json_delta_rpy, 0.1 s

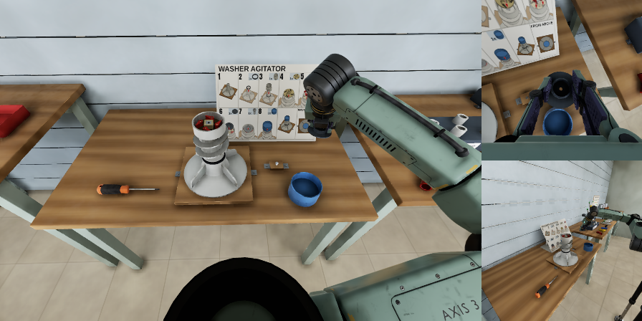R 730 -224 221, 51 -30 -81, -32 -94 14, 36. Base. Head 2 49. Camera 234 2 608, 66 2 -75, 3 -100 0

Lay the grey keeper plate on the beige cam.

{"arm": {"position": {"x": -7.3, "y": 22.4, "z": 13.7}, "rotation": {"roll": 0.2, "pitch": -0.2, "yaw": 3.2}, "grip": 0.22}}
